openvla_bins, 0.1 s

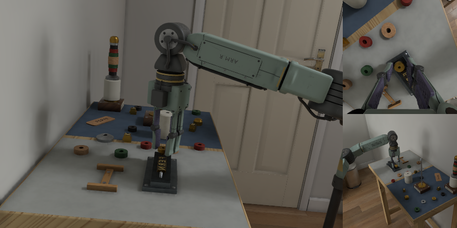R -17 70 825, -9 95 29, 83 23 -51, 34. Base. Camera 1219, 9 -95 -28

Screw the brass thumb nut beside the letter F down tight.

128 128 128 132 88 116 71 128 128 128
